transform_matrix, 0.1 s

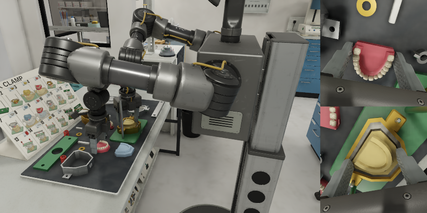R 436 1 885, 6 -5 -100, -65 -76 0, 69. L 499 153 846, 8 0 -100, 6 -100 0, 65. Base. Camera 46 827 1386, 26 -87 -43, -96 -28 0
right matrix: 0.761 -0.646 0.059 0.436 -0.644 -0.763 -0.052 0.001 0.079 0.001 -0.997 0.885; gripper: 0.069
left matrix: 0.995 0.060 0.079 0.499 0.060 -0.998 0.001 0.153 0.079 0.004 -0.997 0.846; gripper: 0.065
base: 0.000 0.000 0.000

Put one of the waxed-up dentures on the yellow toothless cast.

right matrix: 0.760 -0.647 0.060 0.436 -0.645 -0.762 -0.051 0.001 0.079 0.001 -0.997 0.885; gripper: 0.075
left matrix: 0.995 0.060 0.078 0.499 0.060 -0.998 0.003 0.153 0.078 0.002 -0.997 0.846; gripper: 0.054
